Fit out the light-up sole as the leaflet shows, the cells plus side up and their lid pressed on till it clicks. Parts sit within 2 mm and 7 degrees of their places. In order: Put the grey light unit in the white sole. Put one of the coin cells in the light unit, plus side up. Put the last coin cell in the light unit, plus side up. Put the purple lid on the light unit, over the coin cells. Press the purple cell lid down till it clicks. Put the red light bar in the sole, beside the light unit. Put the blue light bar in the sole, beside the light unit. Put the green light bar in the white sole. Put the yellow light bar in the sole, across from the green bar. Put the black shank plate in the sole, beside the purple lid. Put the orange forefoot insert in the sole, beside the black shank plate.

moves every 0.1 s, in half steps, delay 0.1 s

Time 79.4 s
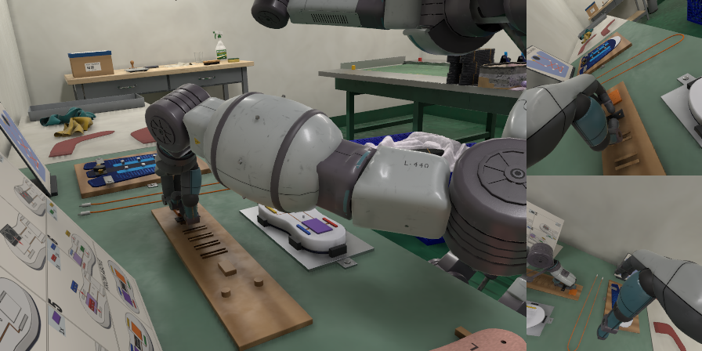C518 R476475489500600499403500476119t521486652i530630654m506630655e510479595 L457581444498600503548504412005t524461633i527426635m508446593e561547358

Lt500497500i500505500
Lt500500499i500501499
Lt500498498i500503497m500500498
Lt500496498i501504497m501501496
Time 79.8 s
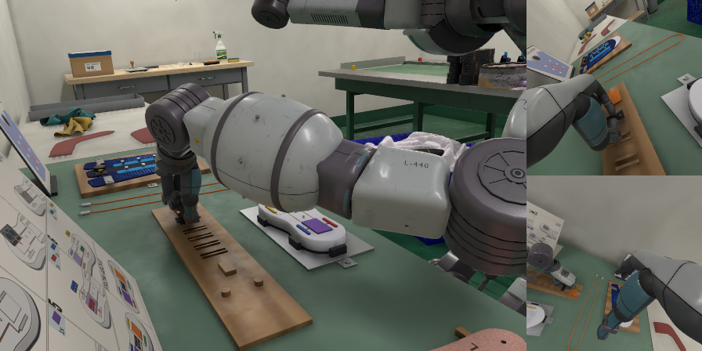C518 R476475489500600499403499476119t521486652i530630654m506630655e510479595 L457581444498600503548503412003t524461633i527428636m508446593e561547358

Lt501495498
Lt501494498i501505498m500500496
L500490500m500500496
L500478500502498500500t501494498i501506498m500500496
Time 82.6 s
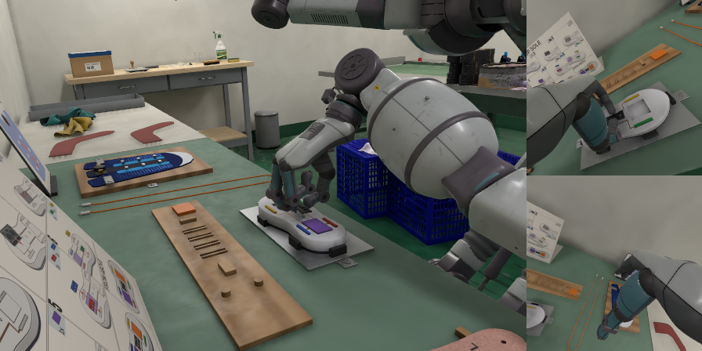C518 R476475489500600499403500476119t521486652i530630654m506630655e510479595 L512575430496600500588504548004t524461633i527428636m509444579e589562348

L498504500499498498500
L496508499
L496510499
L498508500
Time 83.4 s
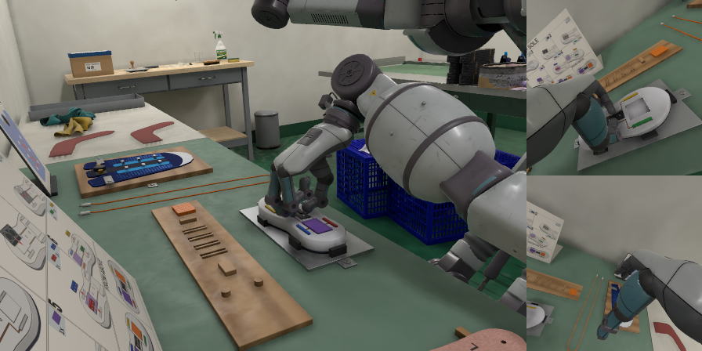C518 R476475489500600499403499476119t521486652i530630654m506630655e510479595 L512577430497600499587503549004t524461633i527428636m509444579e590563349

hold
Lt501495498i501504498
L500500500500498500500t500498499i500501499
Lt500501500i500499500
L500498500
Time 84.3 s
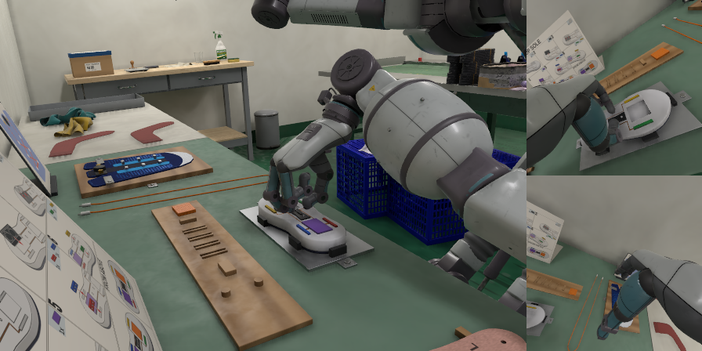C518 R476475489500600499403500476119t521486652i530630654m506630655e510479595 L511575430497600499587503550007t524462633i527426636m509444580e588563349

L442484527t500510502i499490500m500500507e443492531
L420488538t500507499i499493499m500500505e430492542
L409492541t500502498e427492552
L407494543m500500502e431492555
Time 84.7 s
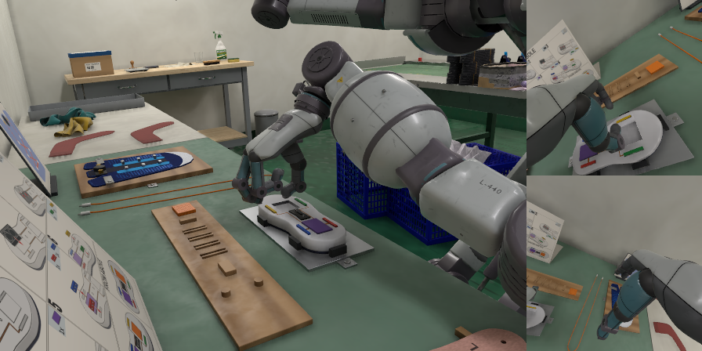C518 R476475489500600499403499476119t521486652i530630654m506630655e510479595 L500572435497600499587503550023t524473635i526413635m509446590e577562356

L406496545502500500500t500499500e435490554
L408498545e439488555
L409502543500502500500m500500501
L407504543
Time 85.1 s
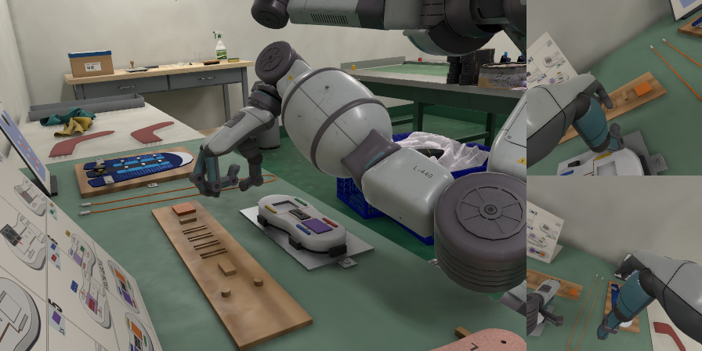C518 R476475489500600499403499476119t521486652i530630654m506630655e510479595 L478571446498600499587502549023t524472633i525412635m509446592e562560368

L409506543
L414508540e454484552
L433514531e468486539
L454516519
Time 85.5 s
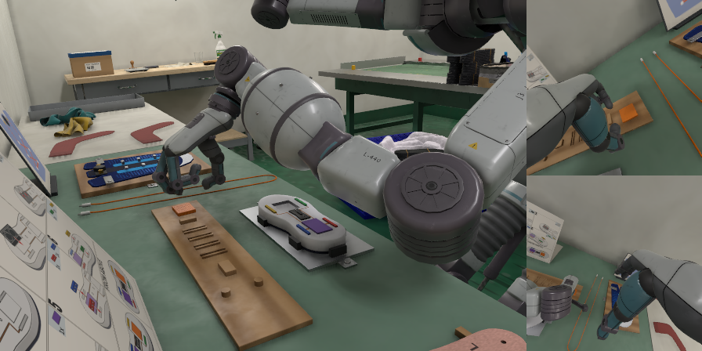C518 R476475489500600499403500476119t521486652i530630654m506630655e510480595 L459572455499600499587501549023t524472633i525412635m509446593e551556381

L477518511501500502500
L491516502
hold
L500504498
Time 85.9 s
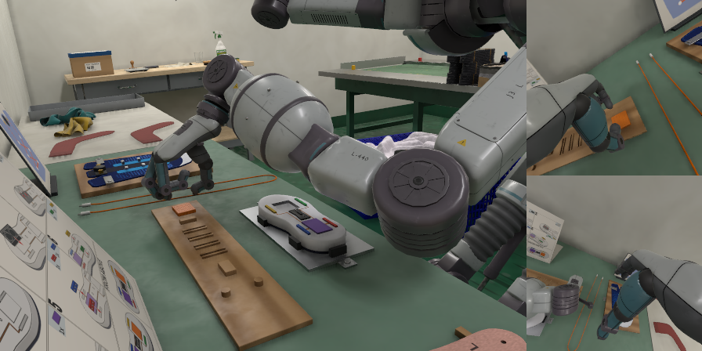C518 R476475489500600499403500476119t521486652i530630654m506630655e510479595 L455576457499600499587501549023t524472633i525412635m509446593e549556385

hold
hold
L502514500
L502526500
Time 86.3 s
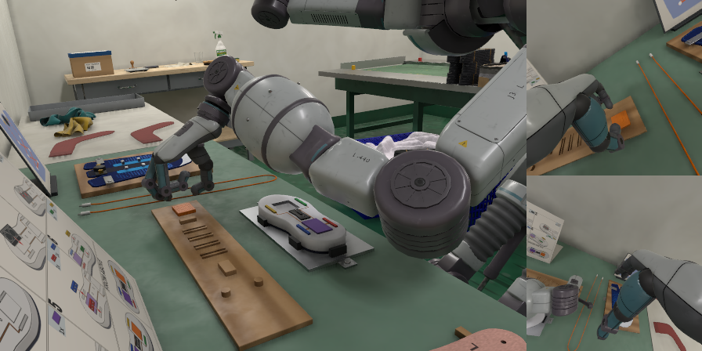C518 R476475489500600499403499476119t521486652i530630654m506630655e510479595 L455576457498600500587502549023t524472633i525412635m509446593e549556384

L502528500
L500520500
L500514500
L500510500
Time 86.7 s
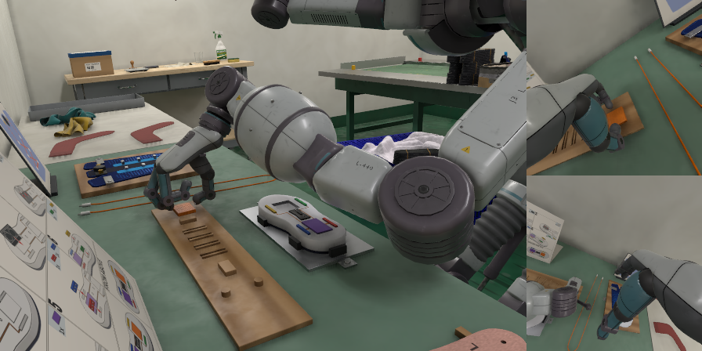C518 R476475489500600499403500476119t521486652i530630654m506630655e510479595 L455581457498600499587502549023t524472633i525412635m509446593e551559385

hold
hold
hold
Lt500496500i500503500
Lt500495500i500505500
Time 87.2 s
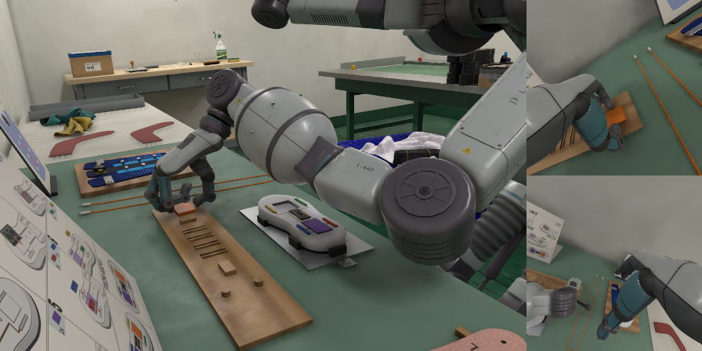C518 R476475489500600499403500476119t521486652i530630654m506630655e510479595 L455582457498600500587502549023t524472633i525412635m509446593e551559385

hold
Li501504501
Lt500502500i500501500
Lt500499499i500503499m500500498
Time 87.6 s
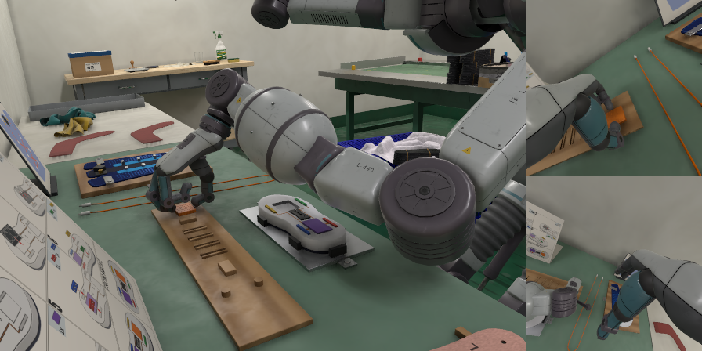C518 R476475489500600499403499476119t521486652i530630654m506630655e510479595 L455582457498600500587502549017t524469634i526416636m509446593e551559385

Lt501496498i501505497m500501496
Lt501493498i501507498
L500494500m500500496
L500484500t500493498m500500496
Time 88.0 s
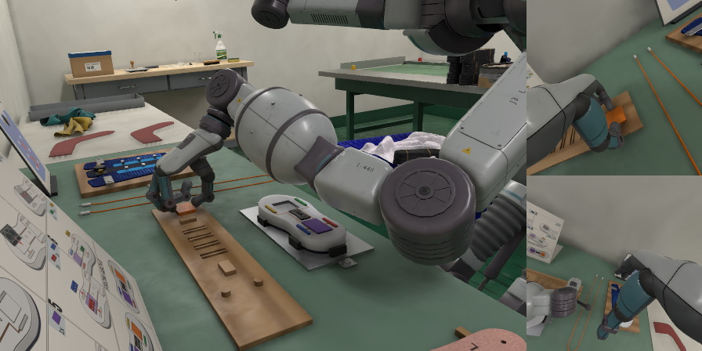C518 R476475489500600499403500476119t521486652i530630654m506630655e510479595 L455582457498600500587502549017t525469633i526417635m509447589e551559385

L507472498i501508497m500500496e491486494
L518464494m500500496
L542462488
L571466481500502500500m500500496
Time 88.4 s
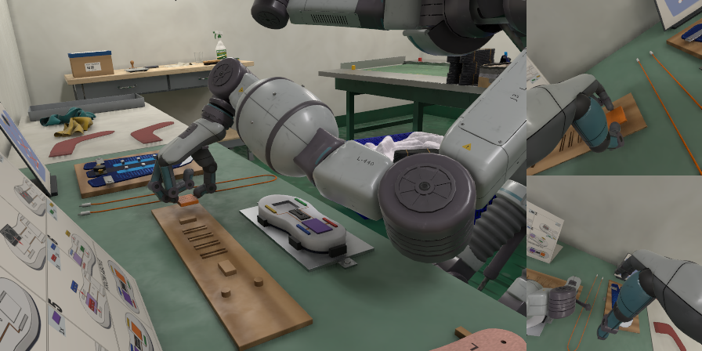C518 R476475489500600499403500476119t521486652i530630654m506630655e510480595 L457577456498600499587502549017t524469634i525417636m509446585e550557383

L593472474e539510450
L602480470502502500500m500499497e547512446
L606488471e552516447
L607496469500502498500e556518450
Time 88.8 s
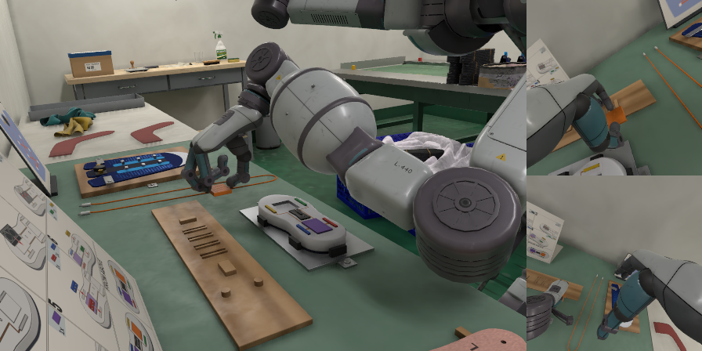C518 R476475489500600499403500476119t521486652i530630654m506630655e510480595 L477570451496600500588503548017t524469634i525417636m509446580e558559373

L606500471500502498500m500499498e558516450
L604504470e561516453
L591510473e557514461
L567516480500502498500e547512468
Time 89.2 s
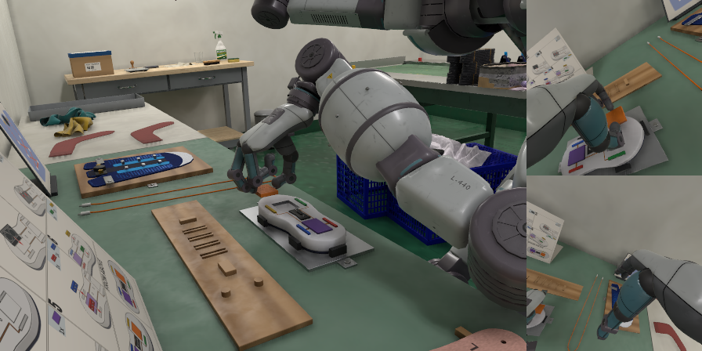C518 R476475489500600499403500476119t521486652i530630654m506630655e510480595 L497570445496600501588503547018t524469634i525417636m509445579e571563363

L540520489e532510481
L517520496e516506492
L502514499
hold
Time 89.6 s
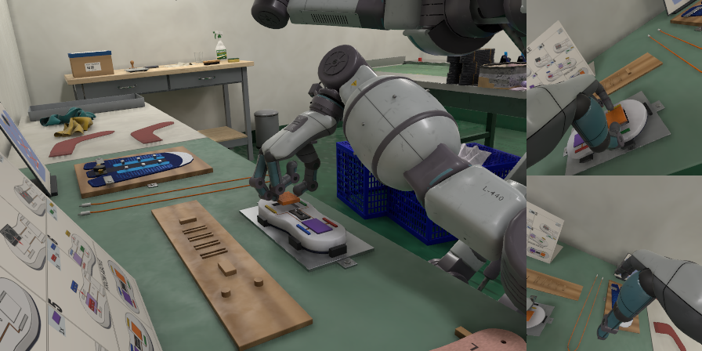C518 R476475489500600499403499476119t521486652i530630654m506630655e510480595 L507574442496600501589503546018t524469634i525417636m509445578e579565358

hold
hold
L500504500500502500500
L498508500501504502500
L498510500
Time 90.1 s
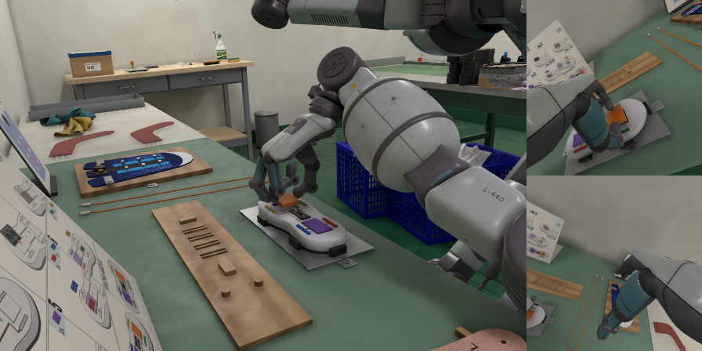C518 R476475489500600499403499476119t521486652i530630654m506630655e510480595 L507575442497600501589502546018t524469634i525417636m509445578e579565358

L500508500
L500506500
L500504500
hold
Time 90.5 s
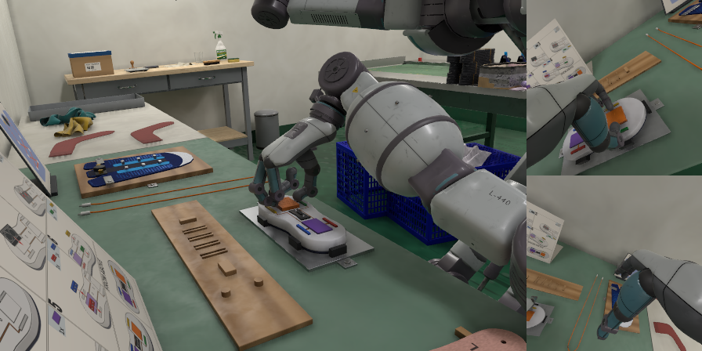C518 R476475489500600499403500476119t521486652i530630654m506630655e510480595 L506577442496600502590503544018t524469634i525417636m509445578e581566357

hold
Lt500496499i501504499
Lt499500500i500501500
Lt500501500i500499500
hold
L500492500t500502500i500498500
L500484500i499497500m500501506
Lm500502509
Lt500500499m500502509
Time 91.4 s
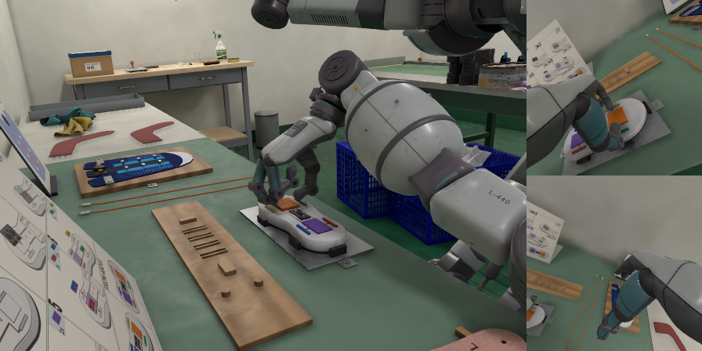C518 R476475489500600499403500476119t521486652i530630654m506630655e510480595 L506576442496600502589503545020t524470634i525415636m509445578e580565357

Li500500499m500500508
Lm500499506
Lt500498500i500502500
L500500502498500500500t500495500i501505500
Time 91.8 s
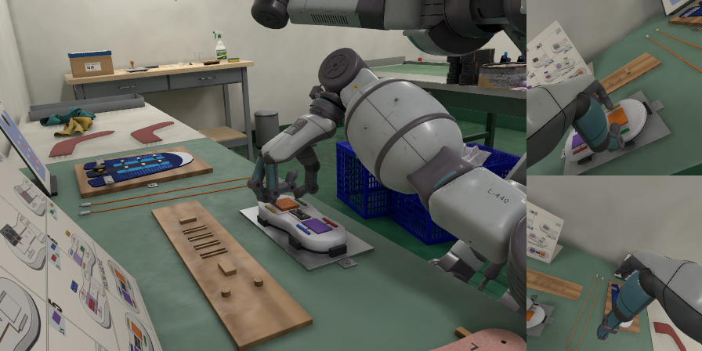C518 R476475489500600499403500476119t521486652i530630654m506630655e510480595 L506575442496600502589503545021t524471633i525414635m509446591e580565357

hold
Li501505500
L502500500498500500500t500498500i500505500
Lt500498500i500505500
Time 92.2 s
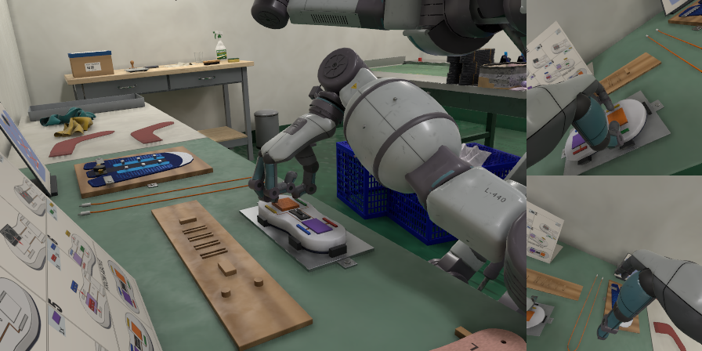C518 R476475489500600499403500476119t521486652i530630654m506630655e510480595 L506575442496600501589503544014t524466633i526419635m509446592e579565357

L500500500499500498500t500498500i500505500
L500502500499500498500t500497500i501505500
L500502500498500500500t500497500i501505500
L502502500498500500500t500496500i501505500
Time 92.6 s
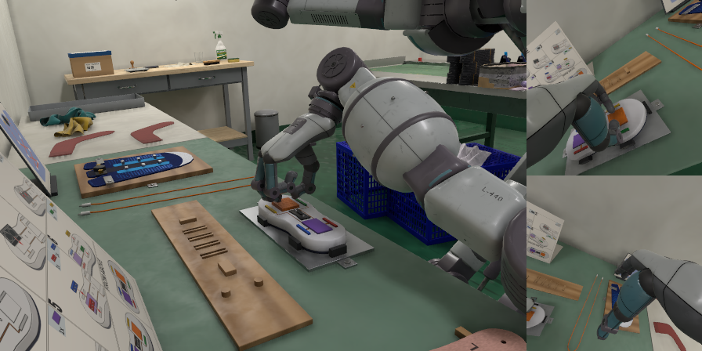C518 R476475489500600499403499476119t521486652i530630654m506630655e510480595 L507575442497600500590503544008t524463633i527425635m509446592e579565358

L500500500498500500500t500496500i500505500
L500502500t500496500i500505500
L500508500t500496500i500505500
L500514500t500495500
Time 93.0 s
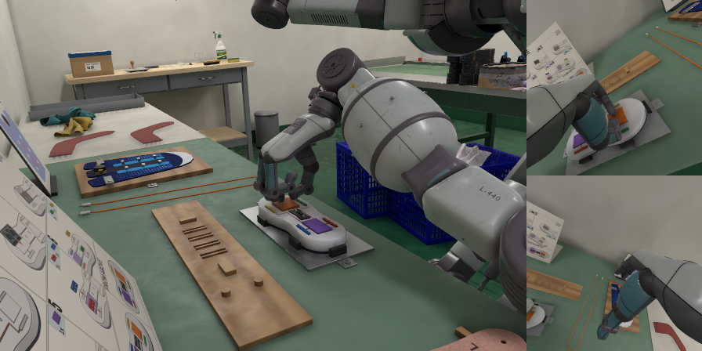C518 R476475489500600499403499476119t521486652i530630654m506630655e510480595 L507575442497600499590503544000t524459633i527432635m509446592e578565358

L500516500t500495500
L500520500t500495500
L502526500t500496500i500500501
L502534500t500496500
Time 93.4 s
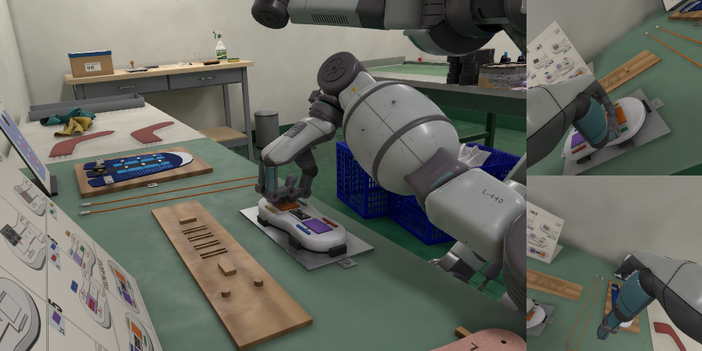C518 R476475489500600499403499476119t521486652i530630654m506630655e510480595 L506576442496600499589504545000t524454633i528435634m509446592e579566358

L500540500t500497501e514504495
L500544498
L500548498
L498554500
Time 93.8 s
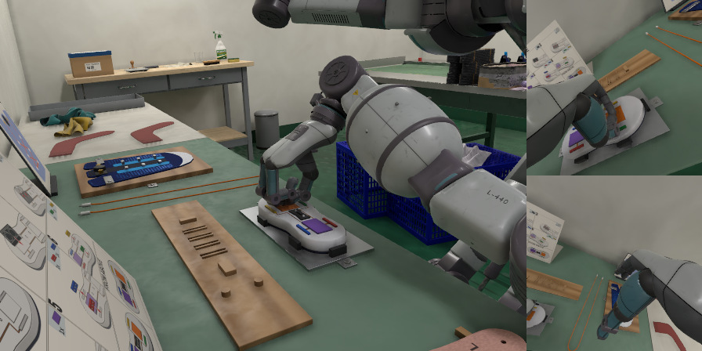C518 R477475489499600499403499476119t521486652i530630654m506630655e510479595 L507578442495600499589505545000t524451632i528435633m509446592e580566357

L498558500
hold
Lt500504502i499496503
Lt502494498i501506498m500500498
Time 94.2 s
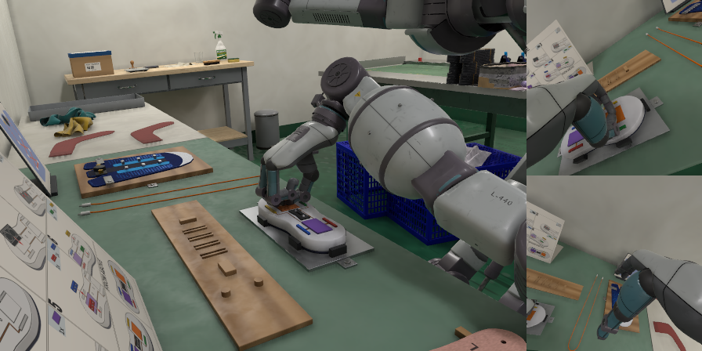C518 R477475489499600499403499476119t521486652i530630654m506630655e510480595 L507578442494600500589505545000t524450630i528434632m509446592e581566357

L498556500t504484492i503515493m500501496
Lt505477488i504521489
Lm500500496
L500552500t505478489i504521490m500500497
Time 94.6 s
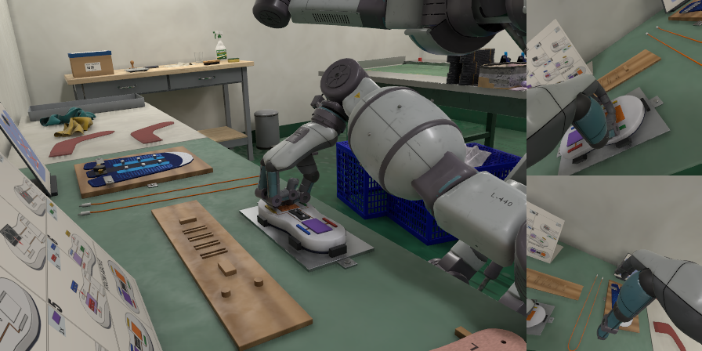C518 R477475489499600499403499476119t521486652i530630654m506630655e510480595 L507579442494600500589505545000t524450628i528434630m509446590e581566357

L500536500t503487497i502512498m500500499
L500520500t499508509i498493507m500500503
L500504500t498527513i495471514m500500503
L500492500t497530512i494466513m500500503
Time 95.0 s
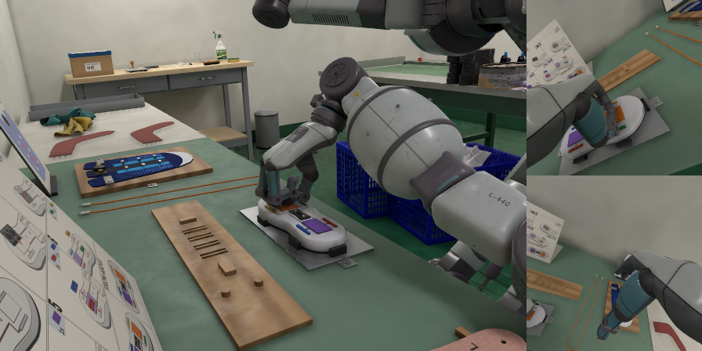C518 R477475489500600499403499476119t521486652i530630654m506630655e510480595 L507578442495600500589504545000t524449630i528434631m509446588e581566357

L500486500t496535510i494464510m500500503e485490502
L500486498t497530506i496474505m500499503e484486498
L500466494t498522503i497482502e471456483
L502440490t500505501i500499500e454410460
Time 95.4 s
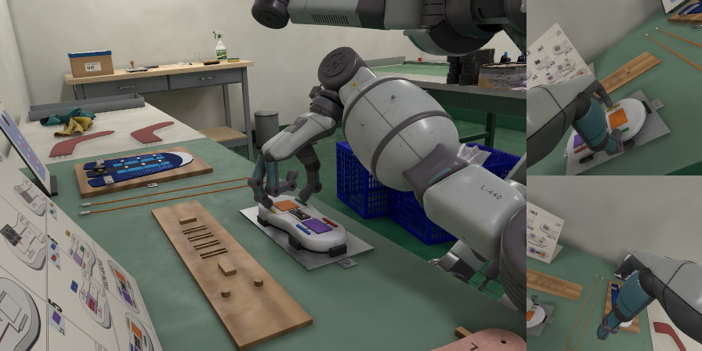C518 R476475489500600499403499476119t521486652i530630654m506630655e510480595 L507574442497600499590503544043t520485643i522397645m509446592e578564358

L508424484t501492500i501508500e452380445
L520432462t503490499i501510500e483374426
L529444441t502493499e517380416
L522468454e523422440
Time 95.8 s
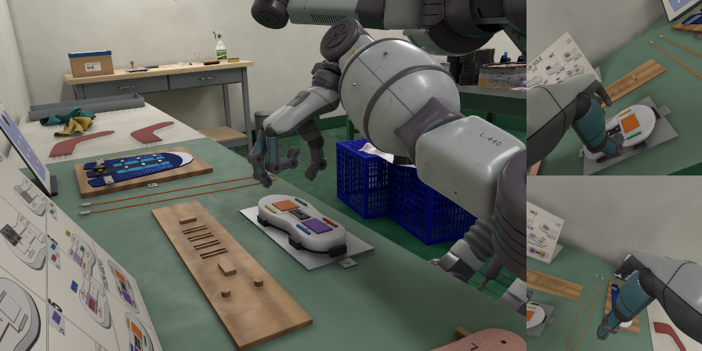C518 R476475489500600499403500476119t521486652i530630654m506630655e510479595 L509561438496600498590504544043t521485644i522399645m509445593e570543347

L511490482
L500500500
hold
hold
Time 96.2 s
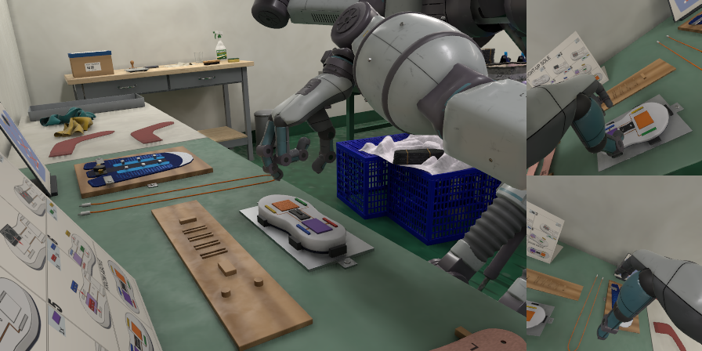C518 R476475489500600499403499476119t521486652i530630654m506630655e510479595 L512557432497600499590503544039t522482643i522402645m509445593e574533339

hold
hold
hold
L500500500
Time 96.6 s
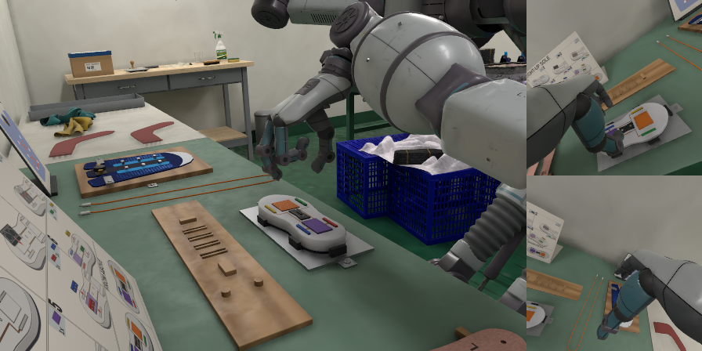C518 R476475489500600499403499476119t521486652i530630654m506630655e510479595 L512557432497600499590503544039t522482643i522402645m509445593e573533339

hold
hold
hold
hold
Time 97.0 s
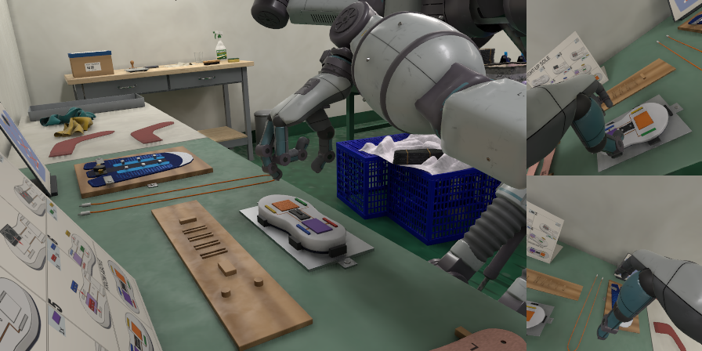C518 R476475489500600499403499476119t521486652i530630654m506630655e510479595 L512557432497600499590503544039t522482643i522402645m509445593e573533339

hold
hold
hold
hold
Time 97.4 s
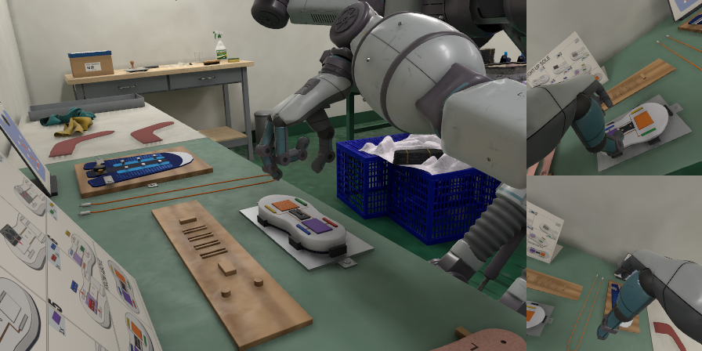C518 R476475489500600499403499476119t521486652i530630654m506630655e510479595 L512557432497600499590503544039t522482643i522402645m509445593e573533339

hold
hold
hold
hold
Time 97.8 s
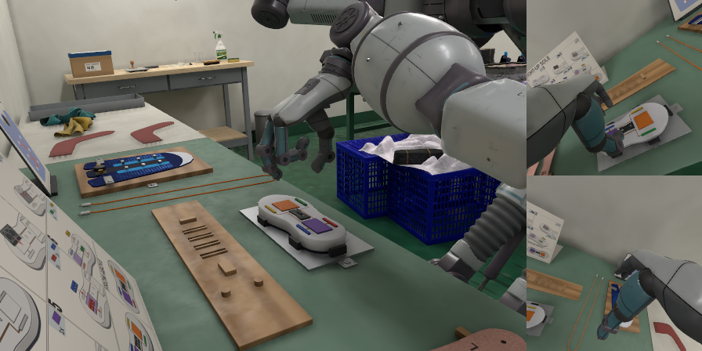C518 R476475489500600499403499476119t521486652i530630654m506630655e510479595 L512557432497600499590503544039t522482643i522402645m509445593e573533339

done
